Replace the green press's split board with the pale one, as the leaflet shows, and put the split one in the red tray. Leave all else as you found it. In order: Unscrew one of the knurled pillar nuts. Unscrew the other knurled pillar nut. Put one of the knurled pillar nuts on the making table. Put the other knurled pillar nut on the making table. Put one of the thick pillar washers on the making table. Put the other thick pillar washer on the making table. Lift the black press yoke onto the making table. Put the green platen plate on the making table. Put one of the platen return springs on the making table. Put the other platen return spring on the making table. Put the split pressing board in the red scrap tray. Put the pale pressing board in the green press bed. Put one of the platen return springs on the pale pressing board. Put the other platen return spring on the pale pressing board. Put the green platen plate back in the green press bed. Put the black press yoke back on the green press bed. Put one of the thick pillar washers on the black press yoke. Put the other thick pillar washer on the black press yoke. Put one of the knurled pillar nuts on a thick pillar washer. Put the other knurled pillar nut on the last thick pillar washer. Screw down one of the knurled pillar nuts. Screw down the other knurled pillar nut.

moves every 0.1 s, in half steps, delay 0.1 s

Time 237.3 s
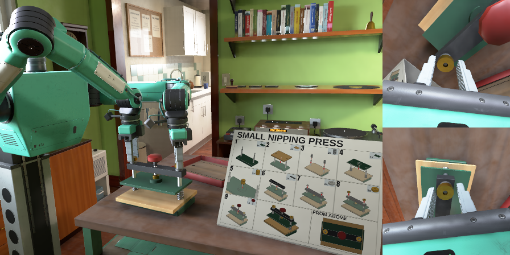C512 R444583513500600499512501599038e400477448 L487583490501600500476500597038e483529583

R497498497500384500500e508544467 L497500497500384500500
R497498500500384500500 L496498499501384498500
R497498500497384500500e508542475 L496496502500384497500
R497500500497386500500e507536482 L497498500498384499500
R497500500500384500500 L499498502498382499500e500498497
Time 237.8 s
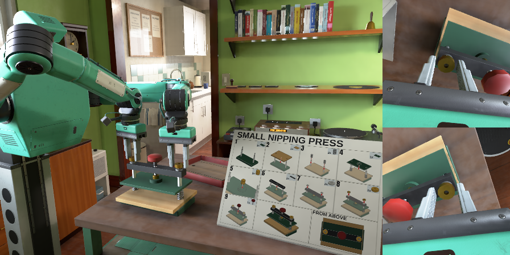C512 R444582512500600499416501554038e401488439 L487583490501600501402500521038e483530582

R497500500500384500500 L497498500498384499500
R497500500498384499500e505534485 L497498500498384499500
R497498500497382500500 L497500500500382500500
R497498500499384502500e502528486 L497498500500384500500
R498500499500384500500 L497496500500384497500
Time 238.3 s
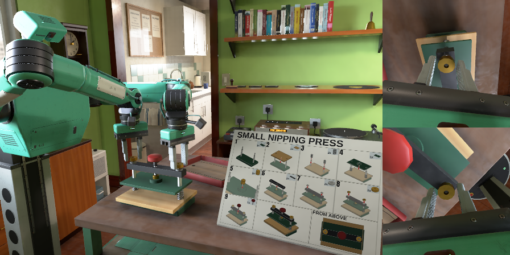C512 R444582513500600499415499448038e402497435 L487584490500600501439501421038e483530583

R498498499500398500486e502524491 L497498500500400497486
R497498500500482500500 L497498500500484500500
R497498503500572500500e500488506 L497498500502572501500
R497498500501612498500e500476513 L497498500502610501500
R497498500501616498500 L497498500500614500500
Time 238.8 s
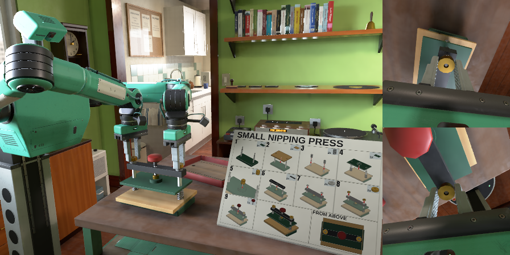C512 R444583512500600499423499436029e403499434 L487584490500600501451501413029e483530582

R497498500500616500494e500476516 L497498500500616500495
R499498502500616500500 L497498500502616501500
R499498502501618498500e497472516 L497498500502618501500
R499498502501616498500 L497498500502618501500
R499498502500616500500e499470520 L497498500500616503500
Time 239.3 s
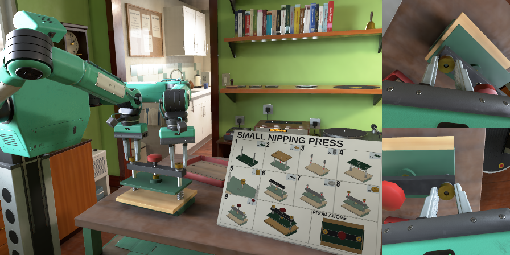C512 R444583512500600499409500541029e402491438 L487584490501600501400501506029e483530582

R499498502500618500500 L497498500500616503500
R499498502501616498500e495466524 L499498502500616503500
R499498502500616497500 L499498502502616501500
R499496502501618498500e495464530 L499498502502618501500
R499496502501608498500 L499498502502610501500
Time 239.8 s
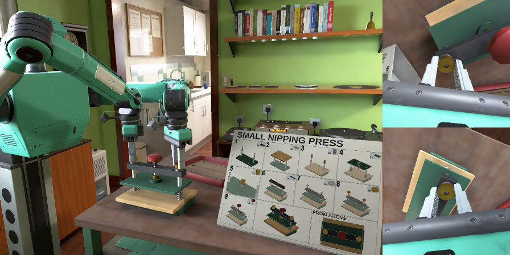C512 R443583512500600499498501600029e400481444 L487584490500600501462500593029e483530582

R499496502500566500500 L499498502500566500500
L499498502501522498500
hold
hold
R500496500500450500510e503518487 L497498500500450500510
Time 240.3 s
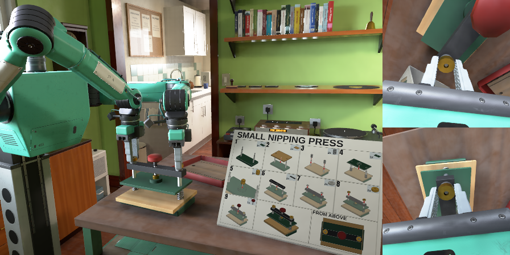C512 R443583512500600499538501593029e400477448 L487584490501600501503499600029e483529583

R500496500500400500509 L497498500500400500509e500498494
R497498500498384499500 L497498500498384499500
R496500499498384499500e509544468 L498496499500384497500
R496500499499382502500 L497498500501382498500
R497500500499384502500e507540477 L497498500498384499500
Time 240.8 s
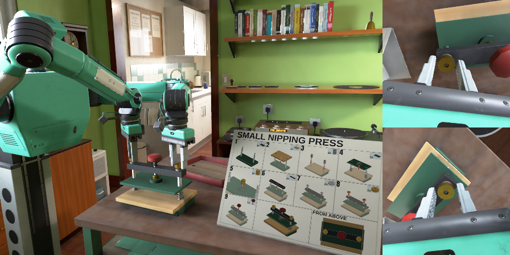C512 R444583512500600499448501586038e401484442 L487584490501600501421500562038e483529582

R497500500500382500500 L497498500498382499500
R497498500498386499500e504536480 L497498500498384499500
R497498500498386499500e505530485 L497498500498384499500
R497498500499384502500 L497498500500386500500
R498500499499384502500e503532484 L497498500500384500500
